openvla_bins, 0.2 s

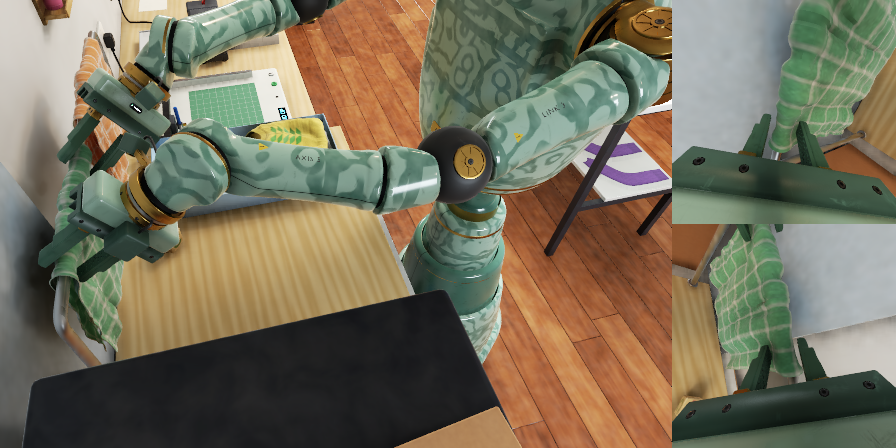R -354 -86 688, -62 78 -3, -52 -44 -73, 38. L -312 45 574, -81 53 24, 51 45 73, 37. Base. Camera 795, 1 -64 -76

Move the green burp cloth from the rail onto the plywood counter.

128 128 128 128 128 128 87 128 128 128 128 128 128 86 128 128 128
